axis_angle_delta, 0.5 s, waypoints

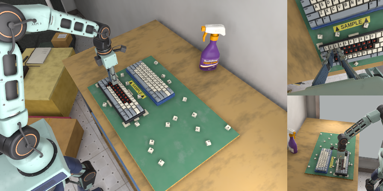R 457 193 1032, 1 1 -100, -1 -100 -1, 15. Base. Camera 243 -511 1754, 30 56 -77, 83 -55 -8

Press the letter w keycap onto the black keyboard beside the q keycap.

position: 0.0 0.0 -0.1; rotation: -0.96 0.27 -0.08 0.1; gripper: 2.2
base: 0.0 0.0 0.0
